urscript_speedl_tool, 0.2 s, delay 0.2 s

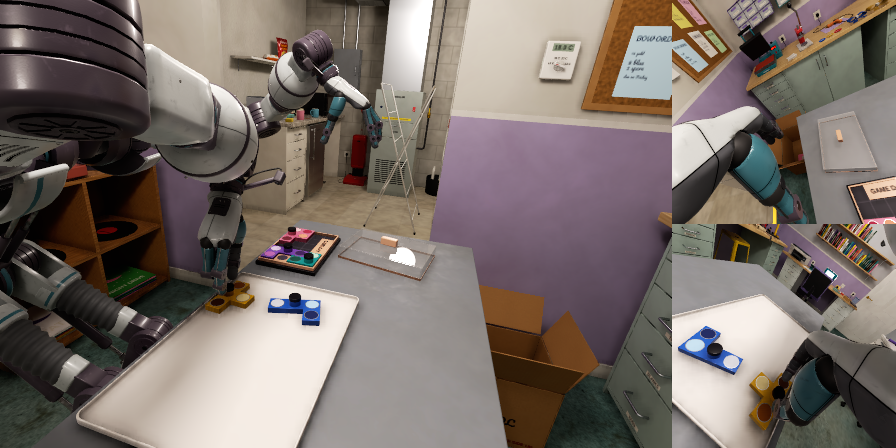R -195 360 596, 0 100 0, -10 0 -99, 19, tips 21 31 153, 22 86 155, 8 54 93. L 47 129 990, 0 100 0, -100 0 5, 119, tips 22 14 152, 30 -130 154, 6 -130 154. Camera 412, 2 36 93, 100 -6 0

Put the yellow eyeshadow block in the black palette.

speedl(in_tool([0.001, -0.001, 0.013, 0.00, 0.00, 0.00]), a=5) # right
rq_move(232) # right
set_thumb([0.001, 0.010, 0.000]) # right
set_index([0.006, -0.009, 0.000]) # right
set_middle([0.000, 0.000, 0.000]) # right
speedl(in_tool([0.000, 0.000, 0.000, 0.00, 0.00, 0.00]), a=5) # left
rq_move(0) # left
set_thumb([0.000, 0.000, 0.000]) # left
set_index([0.000, 0.000, 0.000]) # left
set_middle([0.000, 0.000, 0.000]) # left
